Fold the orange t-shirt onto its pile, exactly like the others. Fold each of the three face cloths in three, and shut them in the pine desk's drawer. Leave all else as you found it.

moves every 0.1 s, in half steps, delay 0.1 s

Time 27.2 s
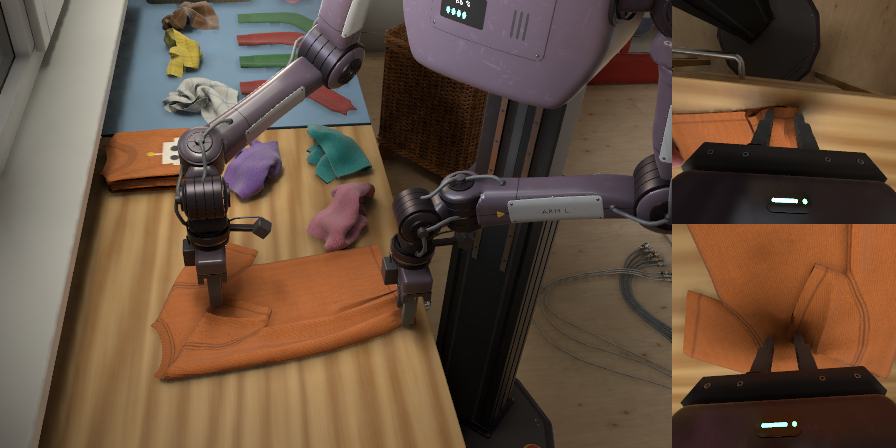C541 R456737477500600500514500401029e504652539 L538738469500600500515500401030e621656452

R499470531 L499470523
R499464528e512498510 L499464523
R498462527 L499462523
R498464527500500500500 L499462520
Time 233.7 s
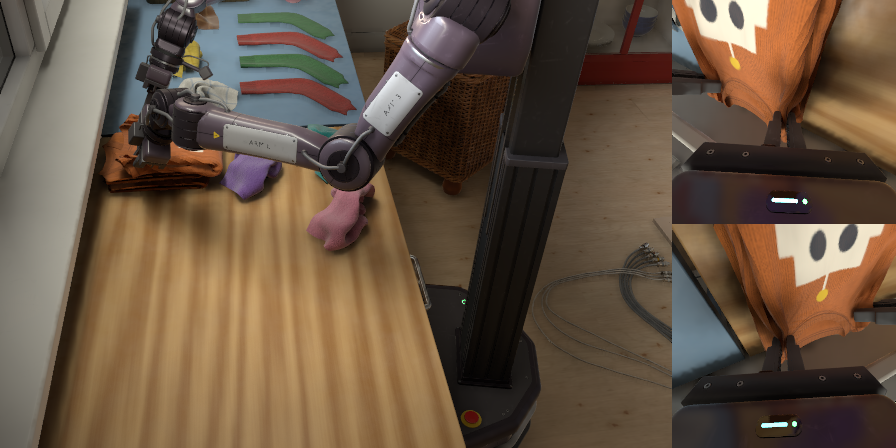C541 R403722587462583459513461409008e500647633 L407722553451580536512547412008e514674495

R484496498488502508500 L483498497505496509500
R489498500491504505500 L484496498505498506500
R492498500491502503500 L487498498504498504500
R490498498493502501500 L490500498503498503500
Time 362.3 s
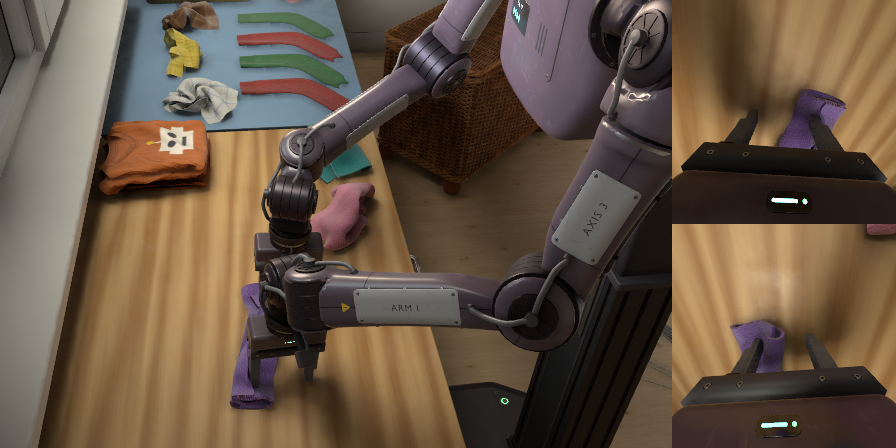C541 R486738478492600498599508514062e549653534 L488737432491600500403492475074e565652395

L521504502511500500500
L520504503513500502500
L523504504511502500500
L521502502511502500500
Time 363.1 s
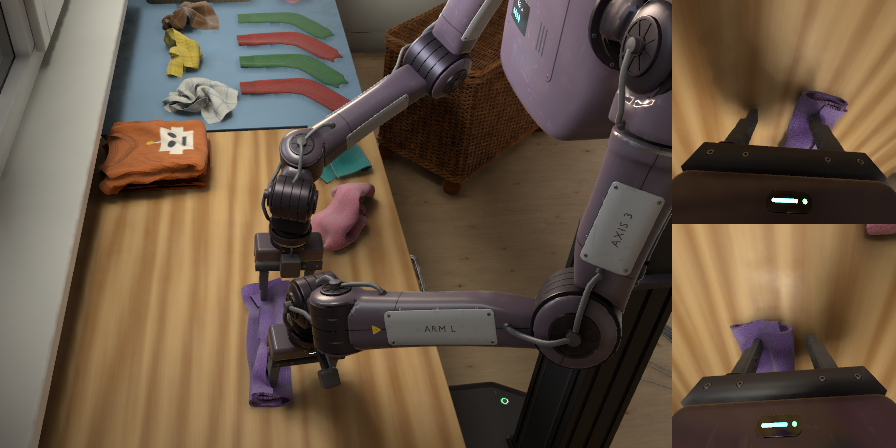C541 R486738478492600499599508514063e549653534 L495737433488598519403493475074e576654391

L523504504511502500500
L523504504513502499500
L524506505513502499500
L523504504510500499500
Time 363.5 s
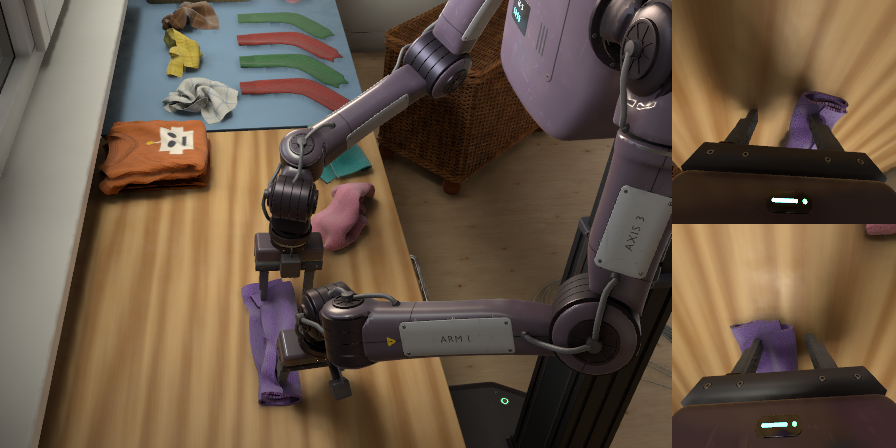C541 R486738478492600499599508514062e549653534 L498737434486595527403493475074e580654389

L520504503509500497500
hold
hold
L507506502
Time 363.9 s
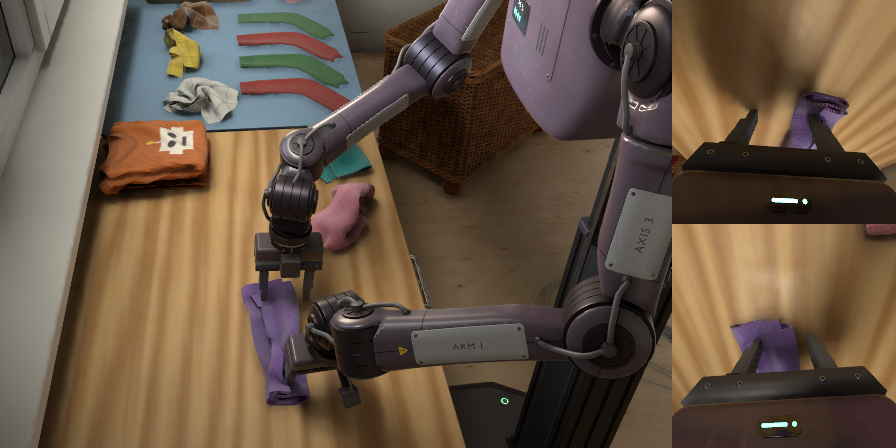C541 R486738478492600499599508514063e549653534 L500737434486594531403494475074e582654388

hold
R501494501499500499497
R503482503497500497500 L507504502
R504476502497500497496
R506472500496500498500
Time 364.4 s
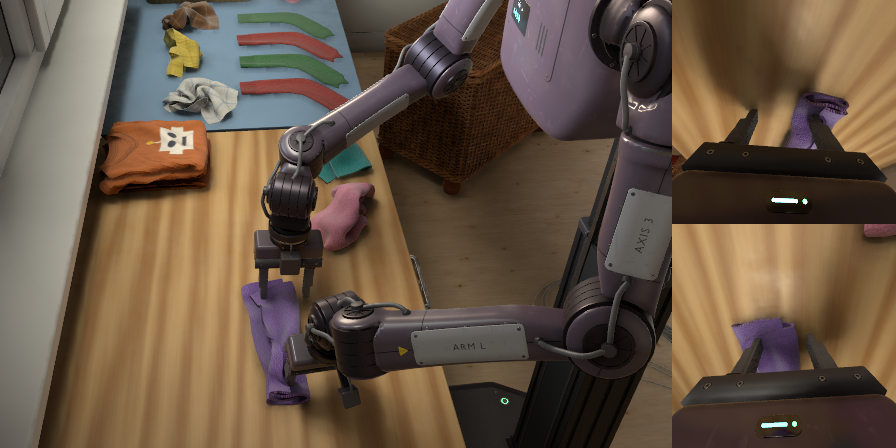C541 R486736478493600497599507514063e550654534 L500737434486594531403494475074e582654388

R503472500496500498496
R504478502496500498500 L507502502
R504482496492500497489
R506484486486498497500
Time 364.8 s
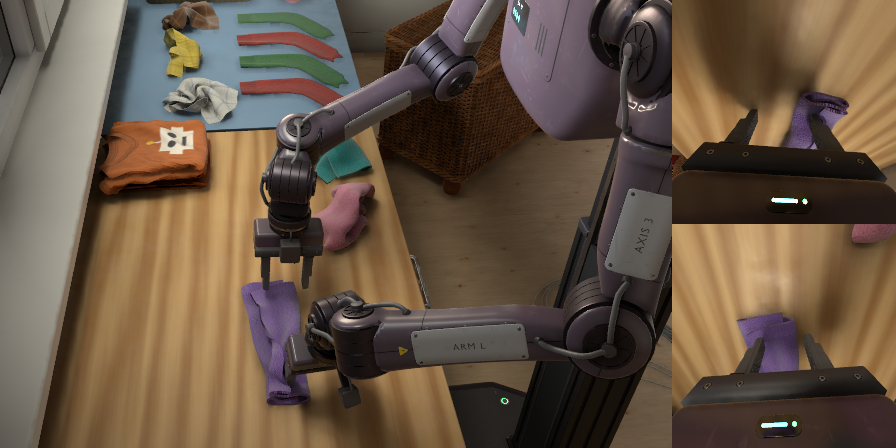C541 R486731478494600494599506514056e552654534 L501737434486594531403494475074e582654388

R511488473482498495490
R514490459479500495500
R517490448478500494489
R519490441479498495500
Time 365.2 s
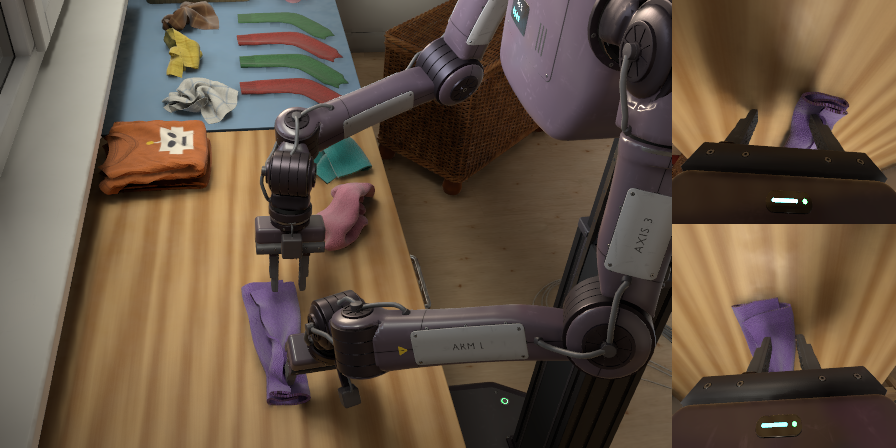C541 R488728472498598481599505514035e554655531 L501737434486594531403494475074e582654388

R516492441479498495490 L506502500
R514494445479500495500
R513498452480500494500
R513502461485500495497
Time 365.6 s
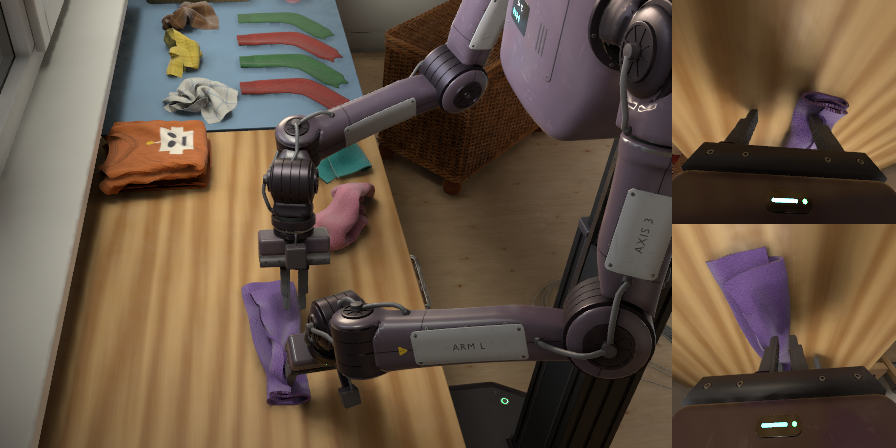C541 R492727458502593464599503514014e555656525 L501737434486594532403494475074e582654388

R510504464487500495495
R510508466487500495500
R508510468489500497500
R508514471489500497500
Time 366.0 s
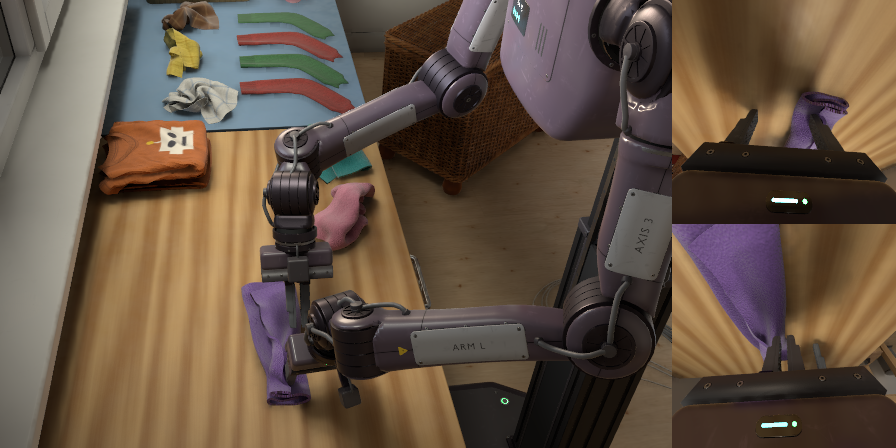C541 R493728451506590456599501514008e555656523 L501737434486594532403494475074e582654388

R506512478492500497500
R503506492496500498500
R501500499497500500503
R501498501500500500503
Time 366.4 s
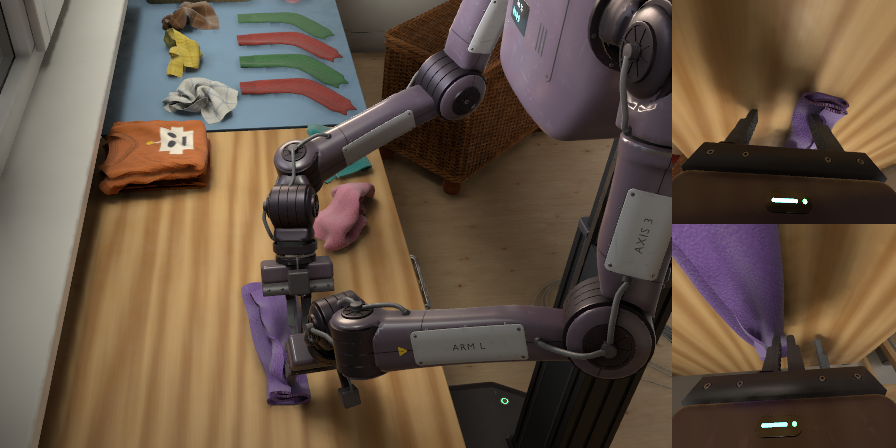C541 R494731446508587451599499514008e553655521 L501737434486594532403495475074e582654388

R504498502500500500503
R503498500500500500503
R501500501500500500497
hold
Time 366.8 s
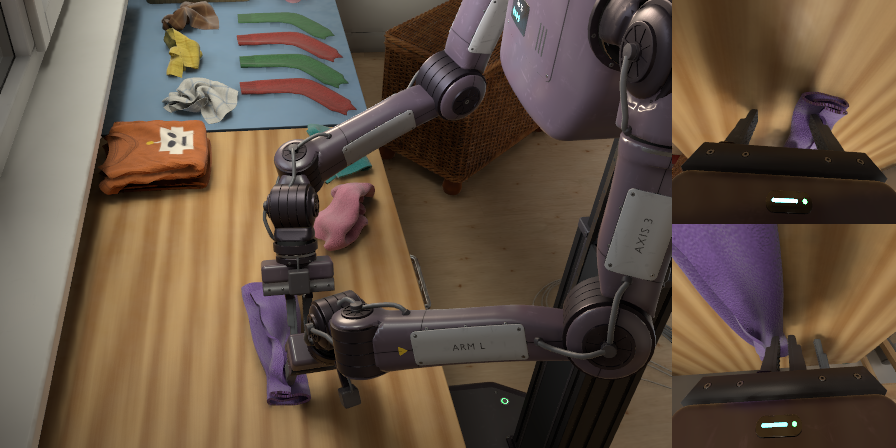C541 R494731446508586450599499514011e554655521 L501737434486594532403494475074e582654388

hold
hold
hold
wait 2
R499504496
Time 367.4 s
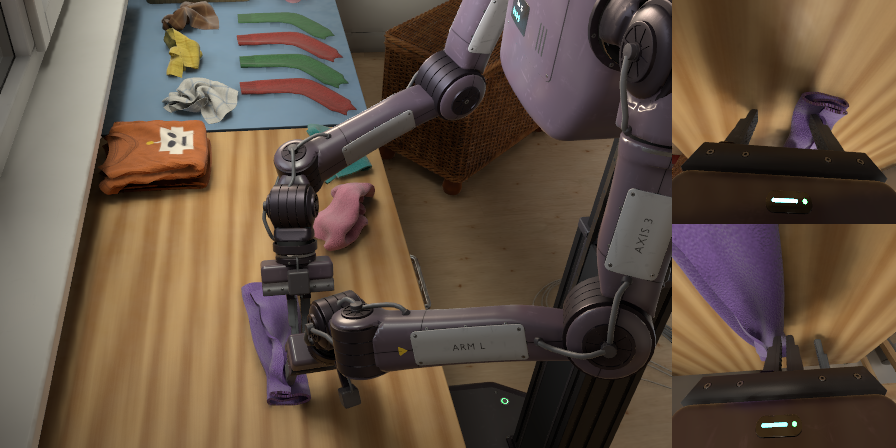C541 R494731446508586450599499514006e553655521 L501737434486594532403494475074e582654388

R496510490
R493512487501500501500
R493512487
R493510487
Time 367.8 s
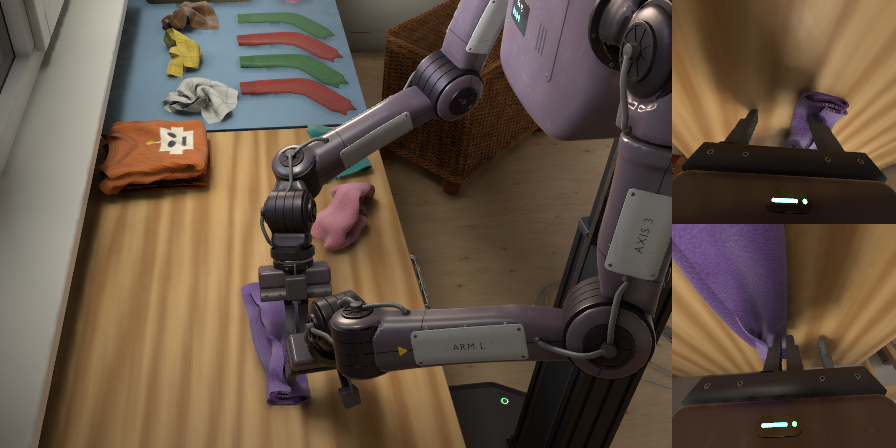C541 R493733444508587451599499514006e551655519 L501737434486594532403495475074e582654388

R493510490
R497506494
hold
hold
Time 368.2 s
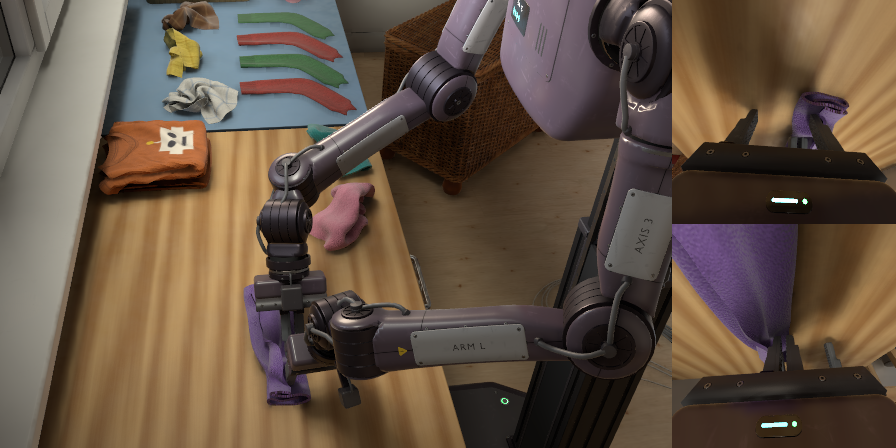C541 R492735442507587451599499514006e549654517 L501737434486594532403495475074e582654388

hold
hold
R501502499
hold
R501502499
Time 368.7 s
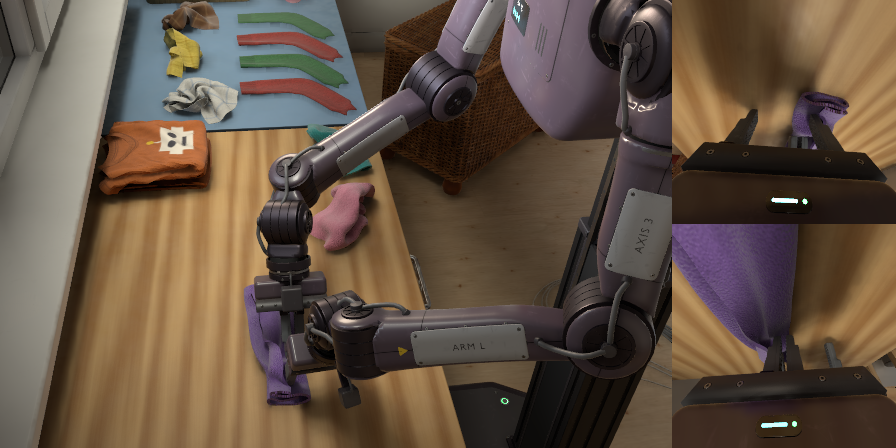C541 R492735442507587451599500514006e549654517 L501737434486594532403494475074e582654388

hold
hold
R501502499
hold
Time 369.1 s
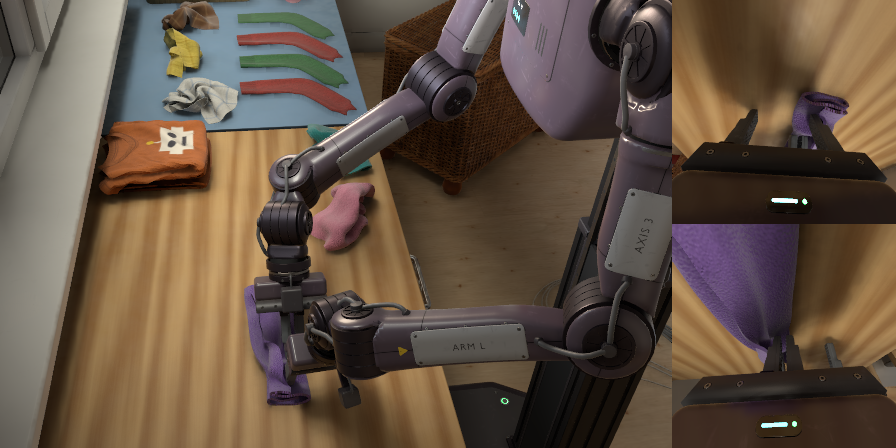C541 R492736442507587451599500514006e549654517 L501737434486594532403494475074e582654388

R501502499
hold
R503502500
R503504500
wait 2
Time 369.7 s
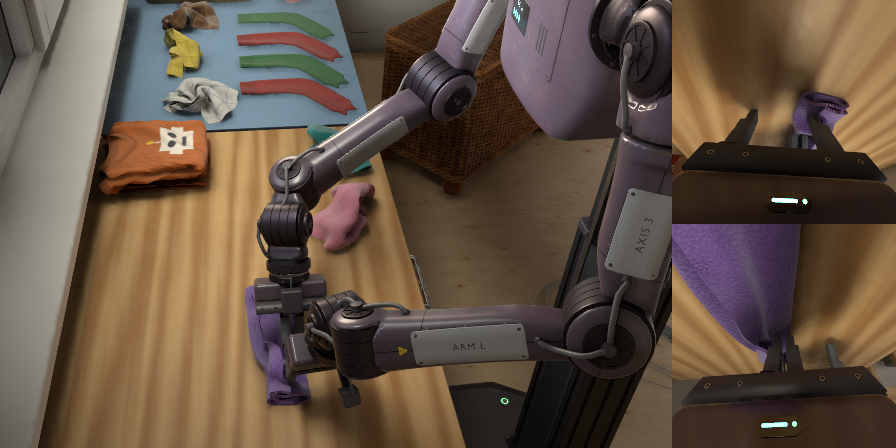C541 R492736441507587451599500514006e549654517 L501737434486594532403494475074e582654388

R503502500 L503496500
L504494499
R503504500 L504496499501502499500
L501496499
L496494498
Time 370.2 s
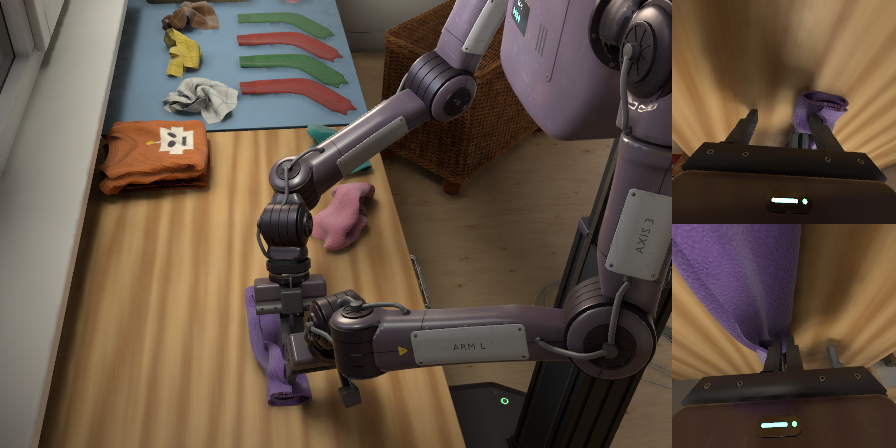C541 R492736441507587451599500514006e549654517 L501736434487594532403495475074e582654388

R503504500 L492494497
L487496498
L484496498
L483496497
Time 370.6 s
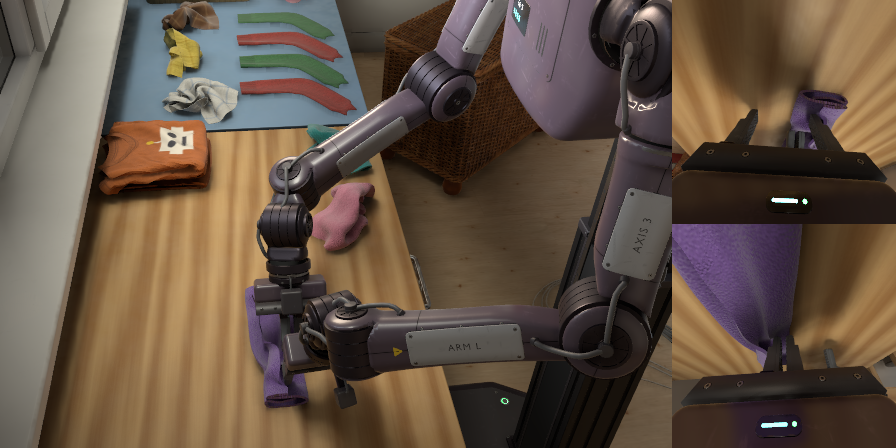C541 R492736441507587451599500514006e549654517 L499735433487594532403495476074e579654389

L483498497
L484498498
L486500497
L485498495
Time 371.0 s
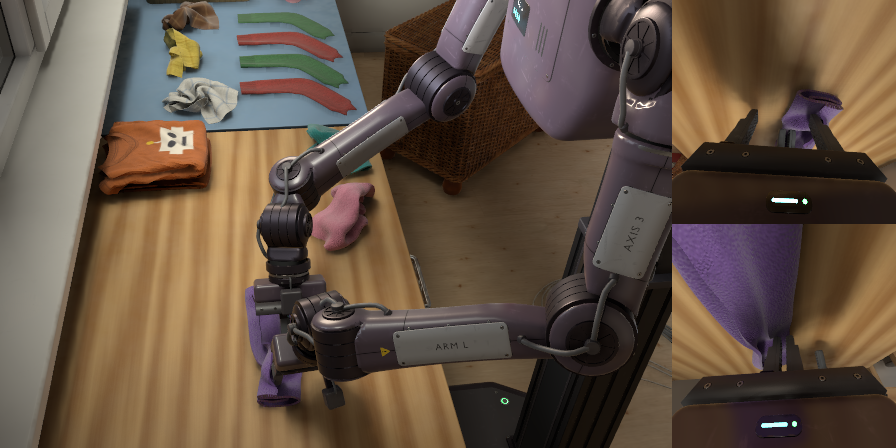C541 R492736441507587451599500514006e549654517 L496735432488594532403496476074e577654389

L485500495
L484500498
L486500497
L493500498
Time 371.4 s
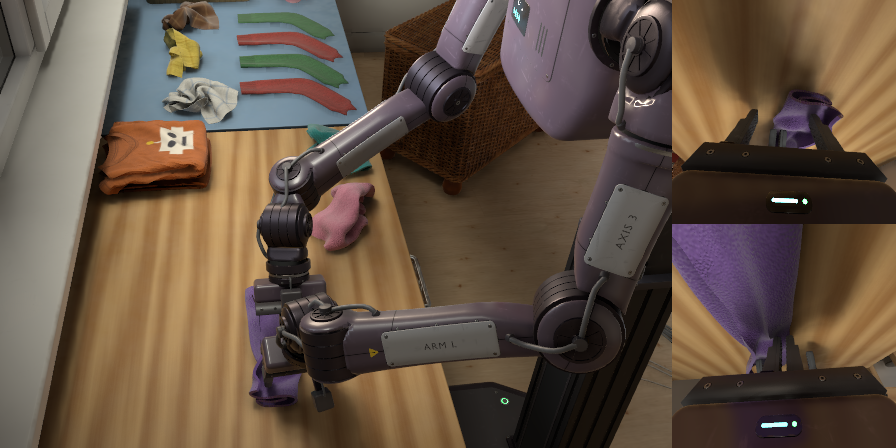C541 R492736441507587451599500514006e549654517 L492735431487594532403495476074e573653390

hold
hold
R504504502
hold
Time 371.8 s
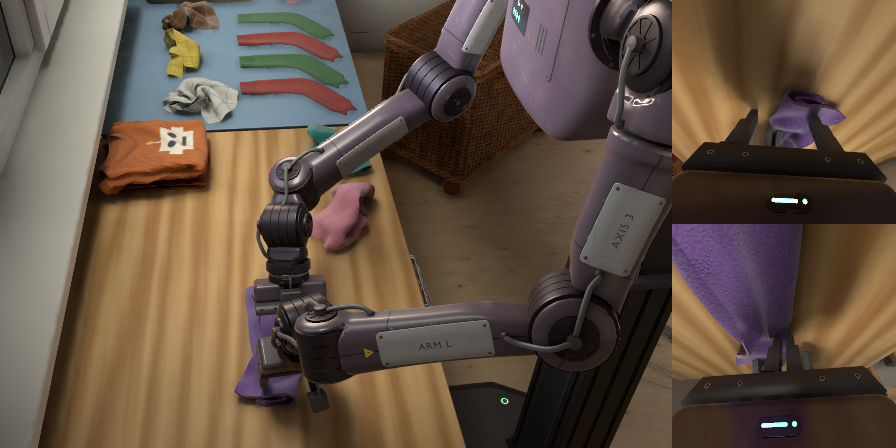C541 R492736441507587451599500514006e549654517 L491735431487594532403495476074e572653390

R504504502500498500500
hold
R503504500500500500500 L500496500500500500497
L500486500
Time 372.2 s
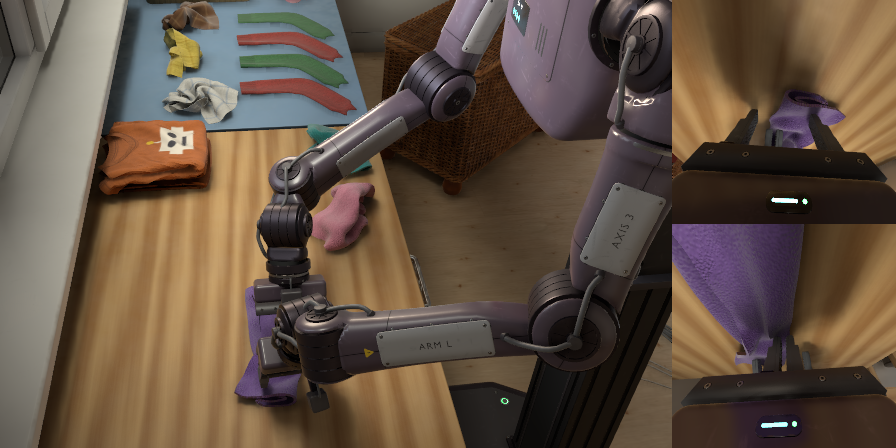C541 R492736441507587451599500515006e549654517 L491735431487594532403495476074e572653390

L499478499499500501493
R504504502 L497476497
L496480496500500500488
R504506502 L493482496506502497500
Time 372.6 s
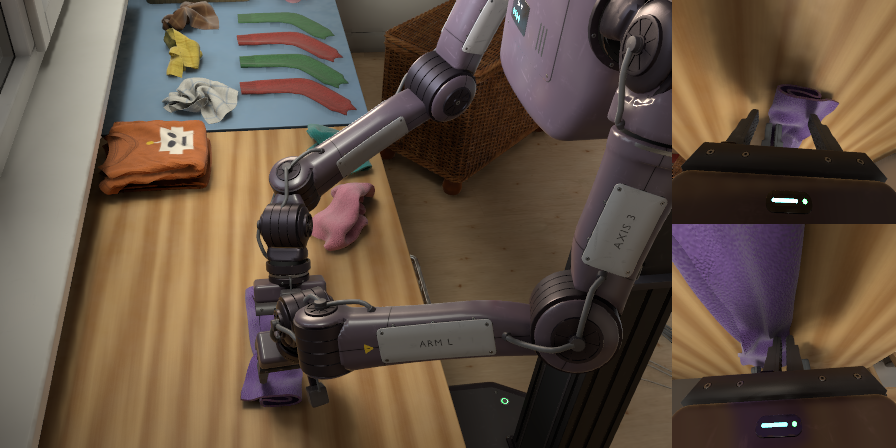C541 R491736441507587450599500514006e549654517 L490731431487594532403495476067e573653389

L492484494510504493494
L488484490514504492500
L486486485516504491493
L484488483517506489500
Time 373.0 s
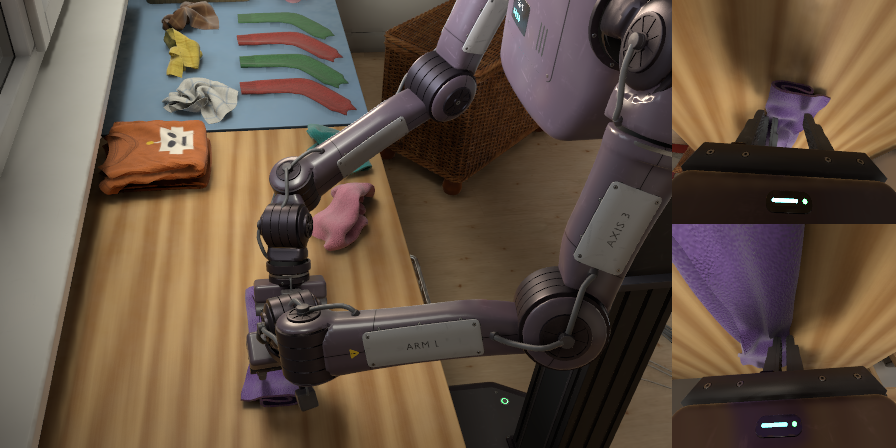C541 R491736441507587450599501514006e549654517 L488728429491592538403500477056e568651389

L479488478517506489494
L477488475516504491500
L475490477516504491493
L477492478514504492500
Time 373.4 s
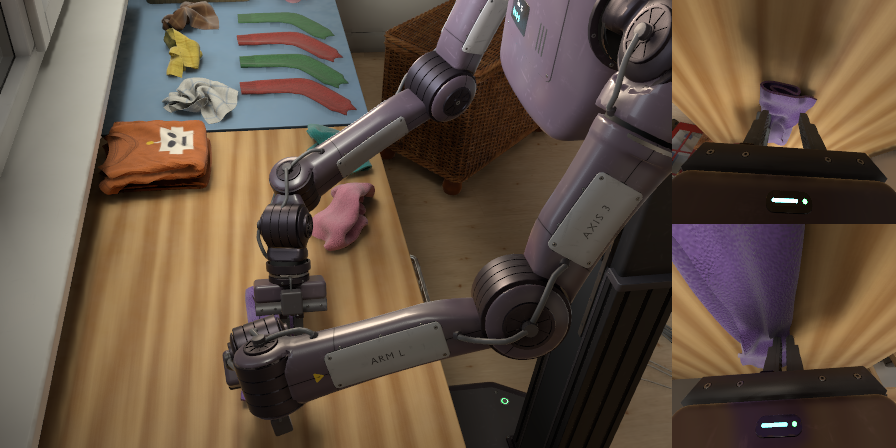C541 R491736441507587450599501514006e549654517 L483726424500587550402510482043e555646388

L478492477513504493500
L488494484509502495500
L497496494
hold
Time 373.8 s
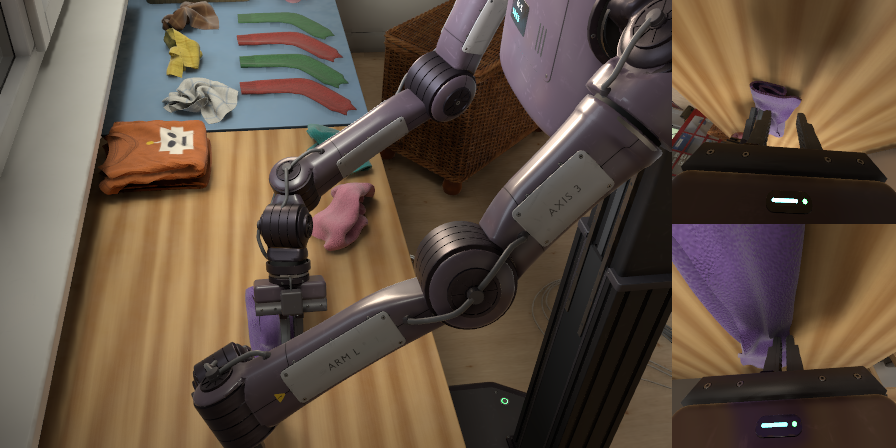C541 R491736441507587450599501514006e549654517 L478724419506581558403517486036e539634389

L504498502
hold
L507496496502494496500
L514492489503486489500
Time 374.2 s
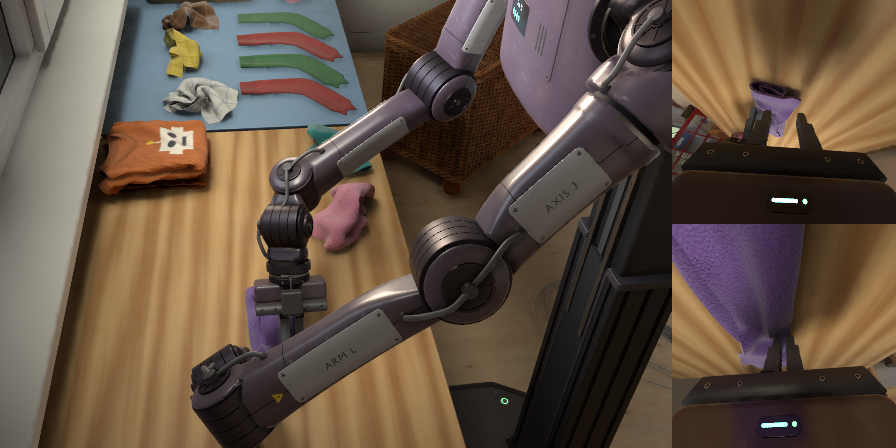C541 R491736441507587450599501514006e549654517 L478725419506581558403518486036e539634389

L519488482506480483500
L522490482505478482497
L522490482505476482500
L525490485505476482500
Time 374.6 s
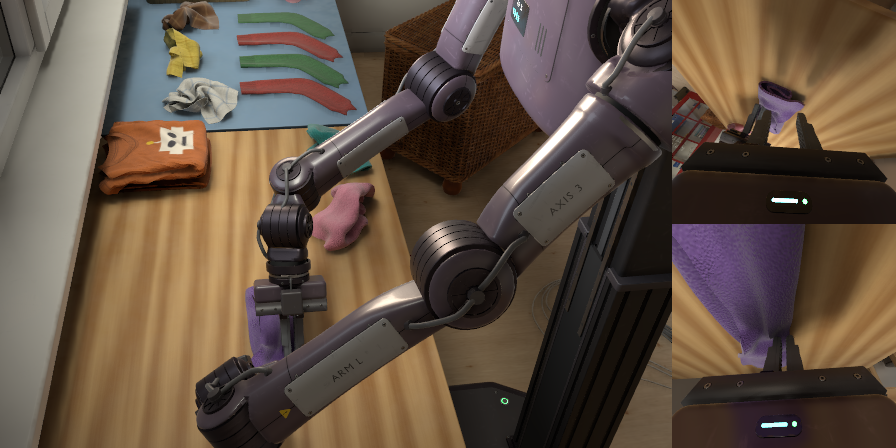C541 R491736441507587450599501514006e549654517 L481723416506578562408529473036e540634386

L522492488505480485500
L519494491505486487500
L509494492503488492500
L510494493503488492500e498486480
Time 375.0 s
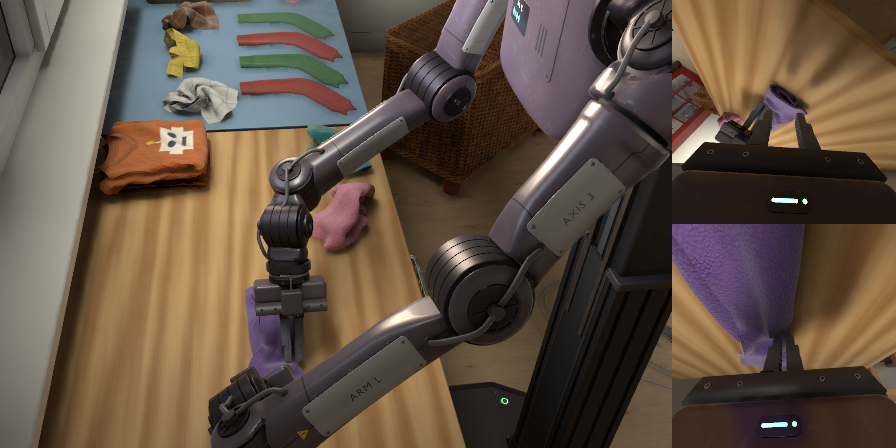C541 R491736441507587450599501514006e549654517 L485722412506575566418541461033e543636383

L521496494505484487500e502486470
L527496488506480483497e512492472
L529496490506478480500e518500478
L527494491506478480500e519504479
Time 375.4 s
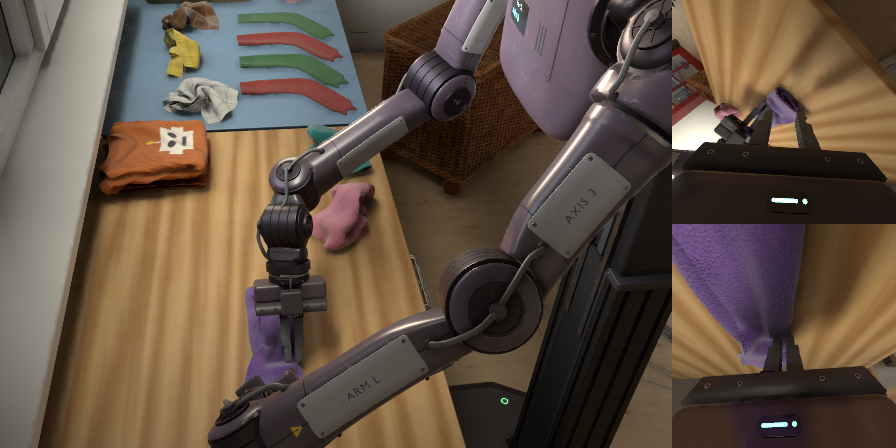C541 R491736441507587450599501514006e549654517 L488722410505573569427549453033e546634378

L526496492506478483500e522504482
L526496492506478483500e523506484
L527498491505478482500e525508485
L527498491505478482500e527508485
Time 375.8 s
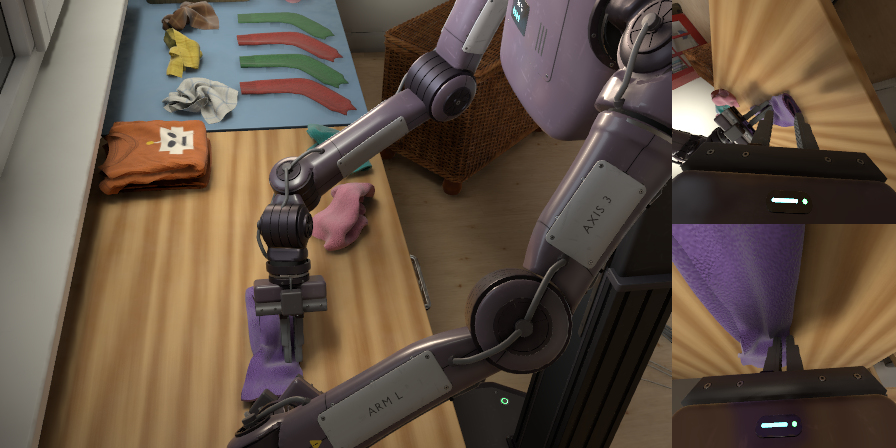C541 R491736441507587450599501514006e549654517 L493721407503569572443561444030e552636373

L527500494506478483500e527504482
L528500495506478483500e529502481
L530502494505476482500e533504480
L530502494505476482500e535504481
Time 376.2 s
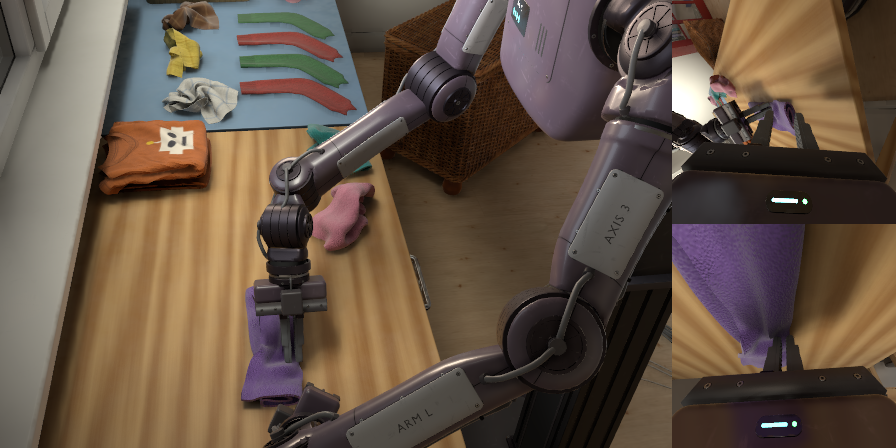C541 R491736441507587450599501514006e549654517 L499722405499566575462570439030e560638369

L531502495506478483500e532502484
L530502497506478483500e532500484
L530504497506478483500e533498483
L531506498506478483500e534498484
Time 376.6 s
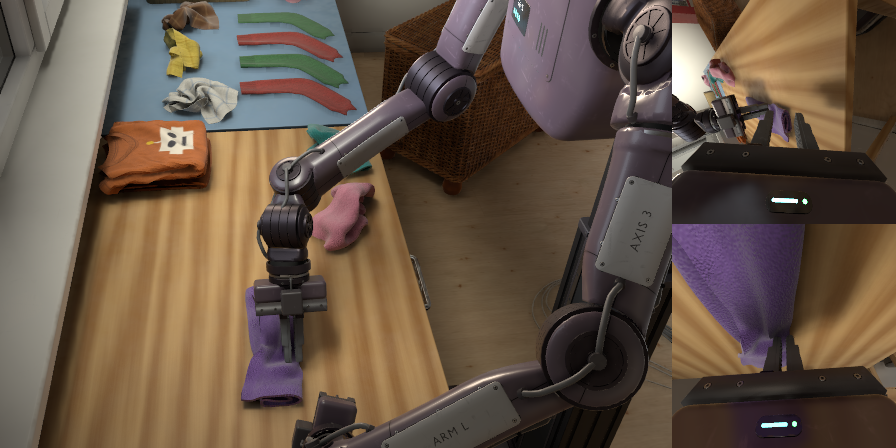C541 R491736441507587450599501514006e549654517 L505722404495563577484576437030e568638365

L534506498505476482500e537500484
L534506498505478482500e536496486
L521504499505486487500e519494491
L507500502
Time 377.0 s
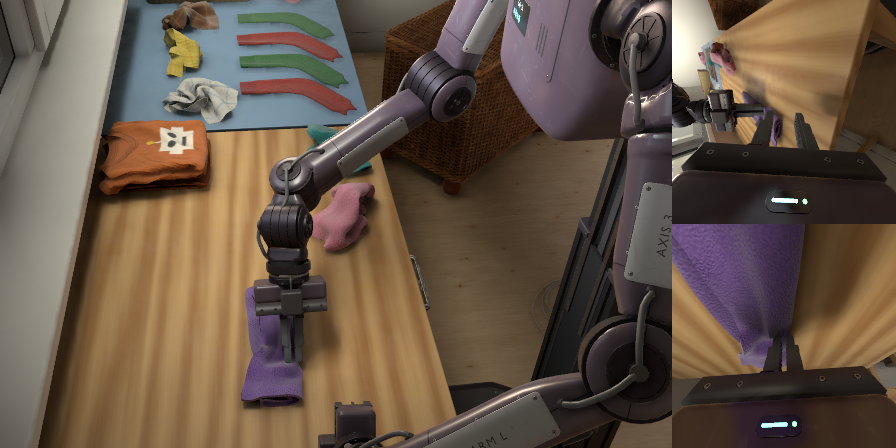C541 R491736441507587450599501514006e549654517 L513724403490561579507580440030e578637361

L501498501500498500500
hold
hold
hold
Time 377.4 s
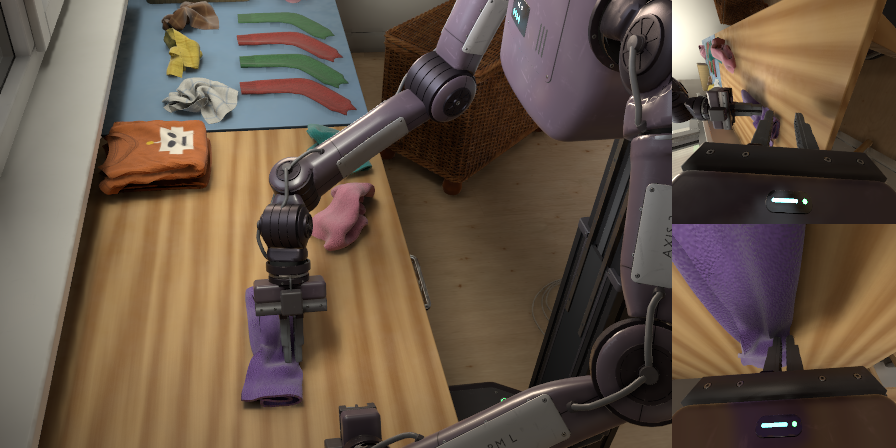C541 R491736441507587450599501514006e549654517 L513724403489560579509580440030e579637360

hold
L500498503
L500498506
hold
hold
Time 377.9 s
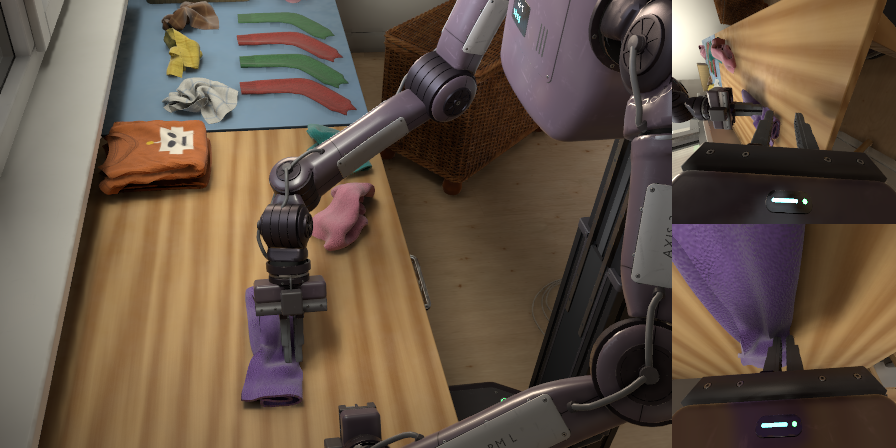C541 R491736441507587450599501514006e549654517 L513724403489560579508580440030e579637360

hold
R507504502501496499500
R513504505503490500500
R520506506506486503500
R521506508507484502500
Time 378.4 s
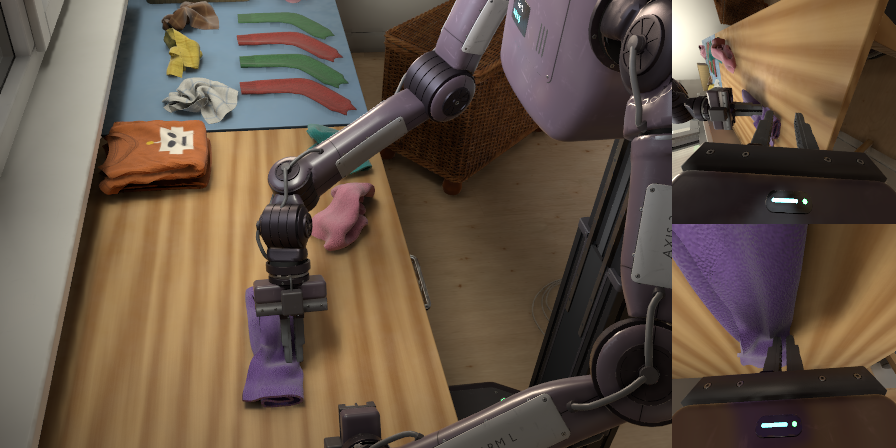C541 R492736441508587451598501518006e548654517 L513724403489560579508580440030e579637360

R522506509507482502500
R522506509507482502500
R522504509507482502500
R520506509507482502500
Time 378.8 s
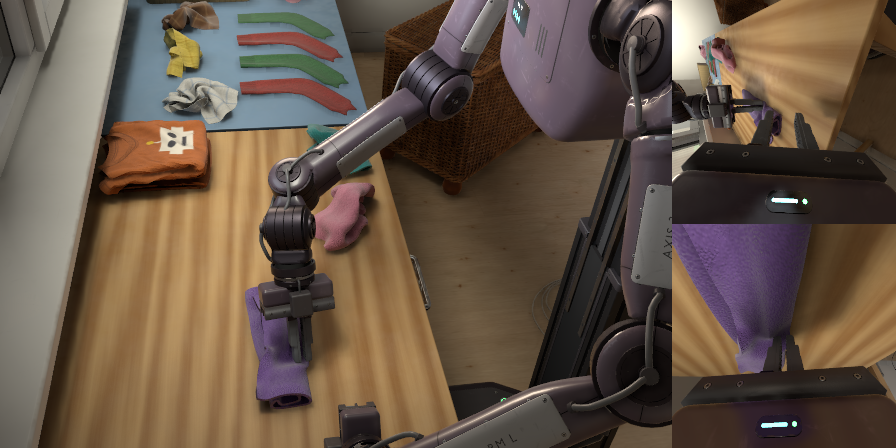C541 R495737442511589456595502530006e547653517 L513724403489560579508580440030e579637360

R520506509506482503500
R521506511507482502500
R524506511507482502500
R521504511506482500500
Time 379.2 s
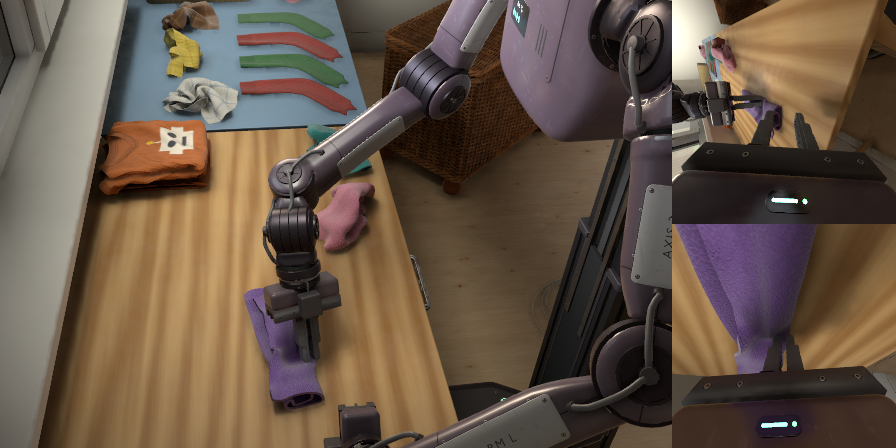C541 R499737443514591462591503542006e546653517 L513724403489560579508580440030e579637360

R521506511506482500500
R520506509507482502500
R521506511507482502500
R522506509507482502500
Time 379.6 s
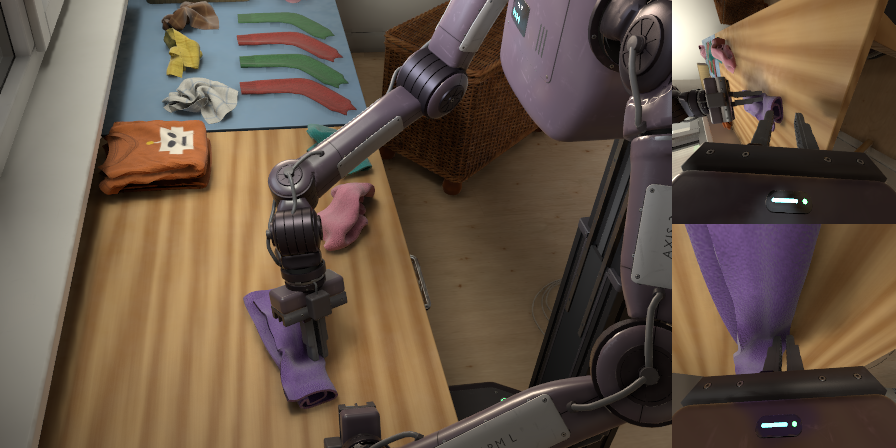C541 R502737444517593468584503554006e545653517 L513724403489560579508580440030e579637360

R521504511507482502500
R521504511507482502500
R521506511507482502500
R521504511507482502500
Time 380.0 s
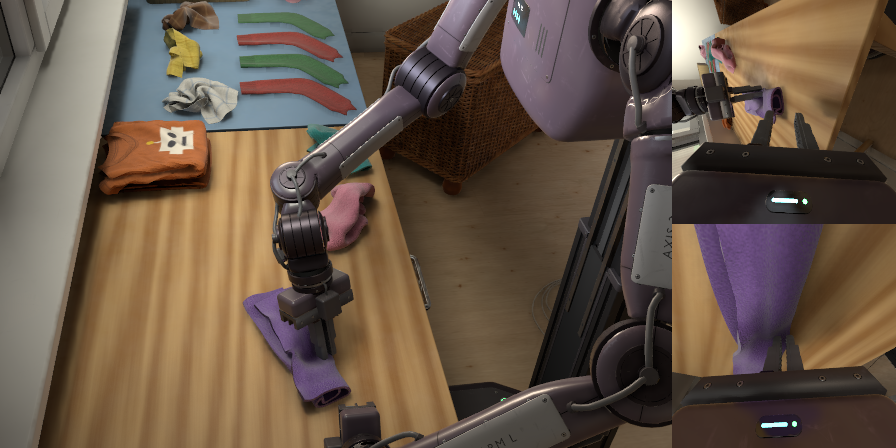C541 R505737445519595474577503564006e545652517 L513724403489560579508580440030e579637360

R521504511507482502500
R521506511506482503500
R520504509506482503500
R521502508507482502500
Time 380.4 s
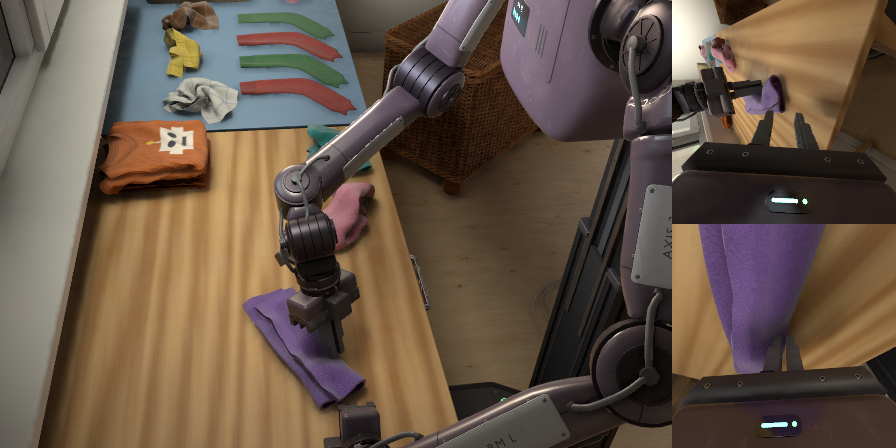C541 R508737446519596480567502574006e544652517 L513724403489560579508580440030e579637360

R517500506504486502500
R510502505503492500500
hold
R503500503
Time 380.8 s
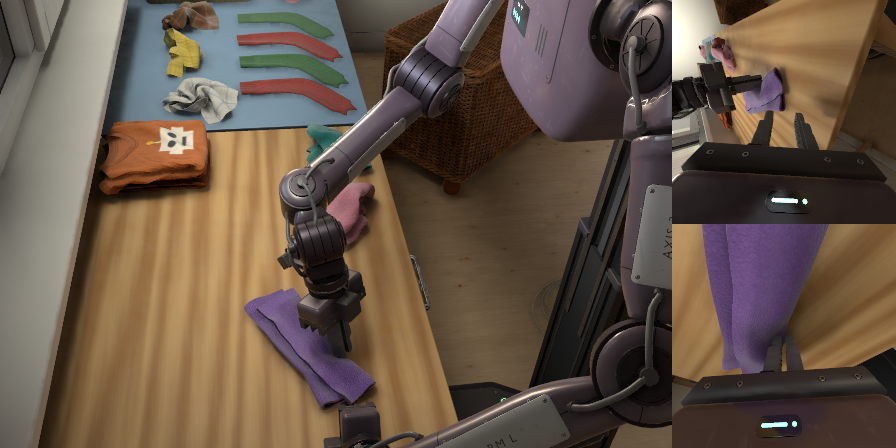C541 R511738447520597486560500580006e544652517 L513724403489560579508580440030e579637360

hold
R501492501
R503478503
R503466503
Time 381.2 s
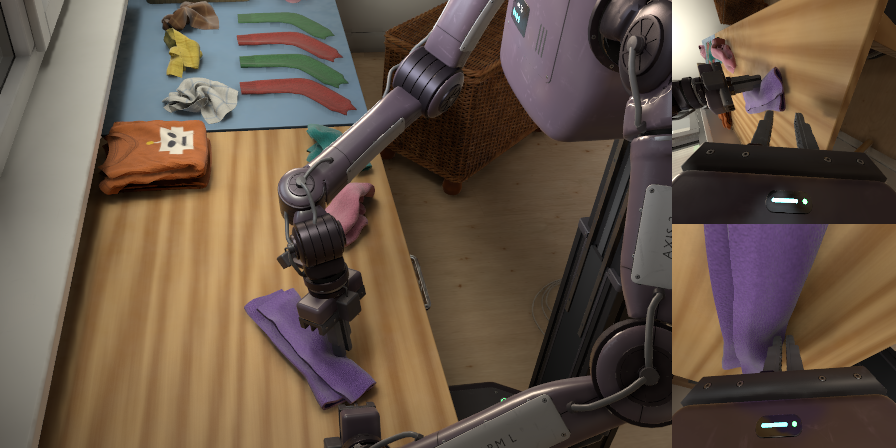C541 R511736447520597486560499580006e544652517 L513724403489560579508580440030e579637360

R501464504
R500466503497502500500
R500474503494506500500
R497480508494510500503
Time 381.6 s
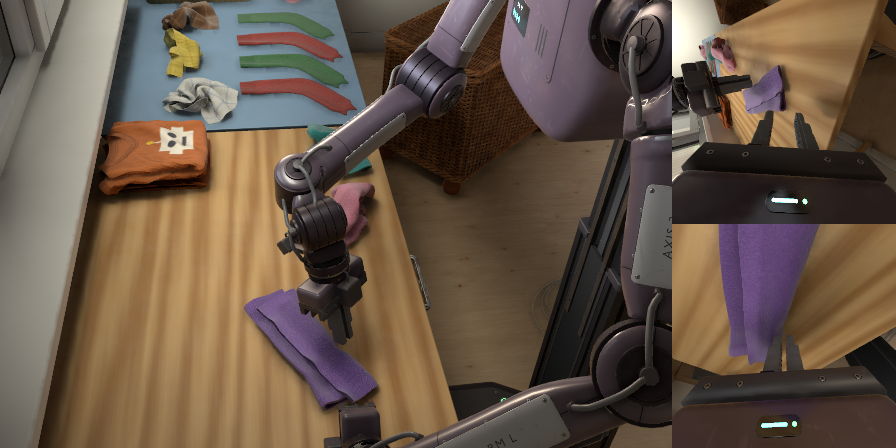C541 R511729447520597484561501579006e545652517 L513724403489560579508580440030e579637360

R493482512492510500500
R488484519489512500500
R482486528489514500500
R476486533490512501504
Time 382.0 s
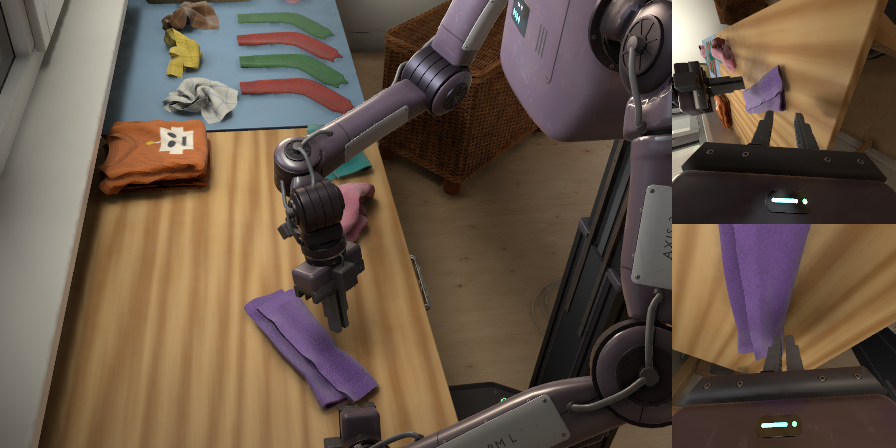C541 R508725451518595475568506573006e548654524 L513724403489560579508580440030e579637360

R473486539490512501500
R469488543489514500506
R466490548490514498500
R462490553490512498500
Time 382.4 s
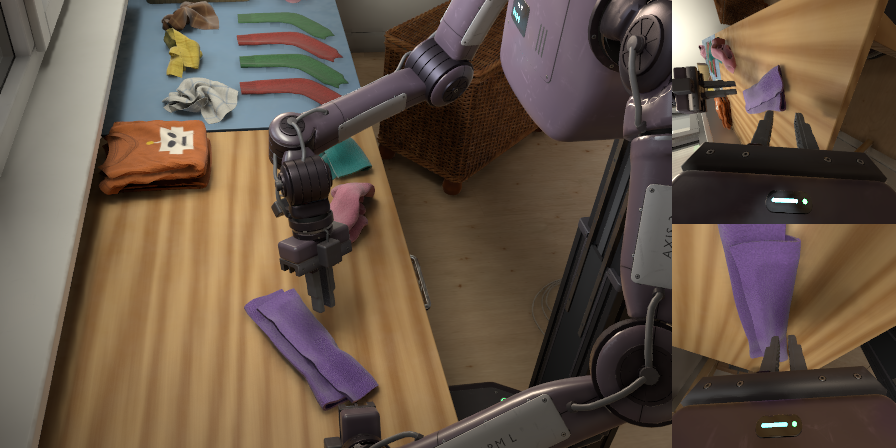C541 R502723459515593467575511566012e549654529 L513724403489560579508580440030e579637360

R457492557490512501500e498496527
R454494562490512501500e498494527
R453496564489514500500e491492528
R457496557490512501503e487490524
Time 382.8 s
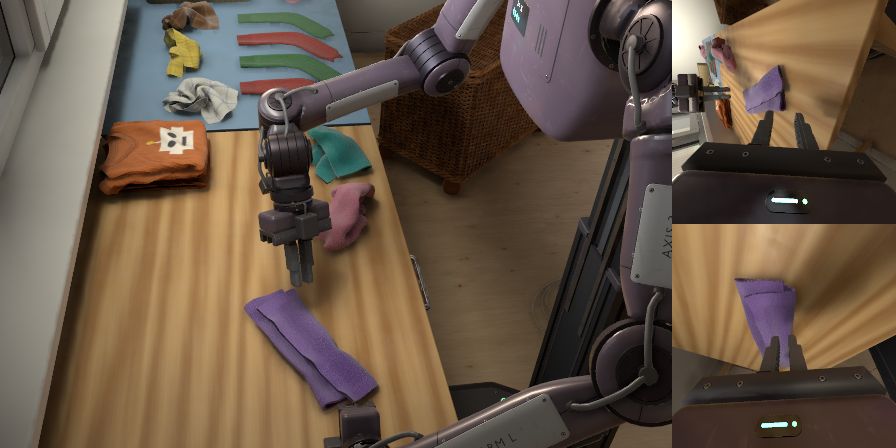C541 R491721473511590458581516556012e549652537 L513724403489560579508580440030e579637360

R478498532
hold
hold
hold
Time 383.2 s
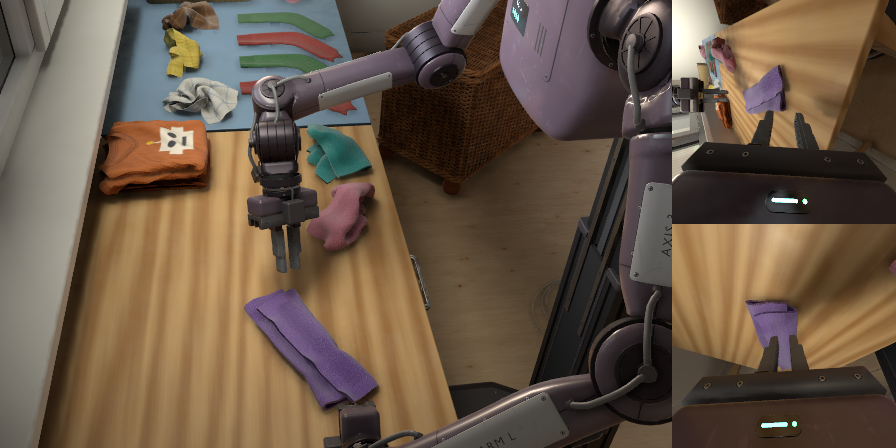C541 R488721477510589456582518554015e548652539 L513724403489560579508580440030e579637360

hold
hold
R505500479500500497497 L505500517500494500497
R508500456500498494495 L507500531500486500500
